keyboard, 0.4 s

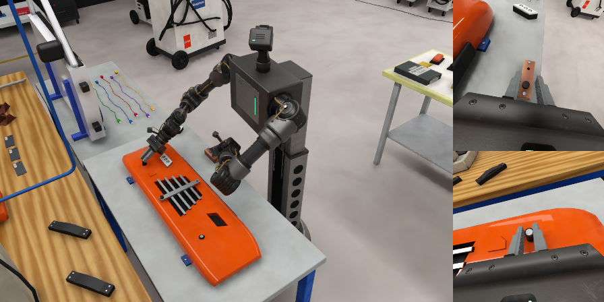R -476 1238 1481, -70 55 -47, -56 0 83, 18. L -122 1280 1586, -46 60 66, 83 2 56, 30. Base. Camera 1344, -3 63 78, 100 4 0

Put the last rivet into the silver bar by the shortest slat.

R> f9 x18 L> r1 w1 i1 l1
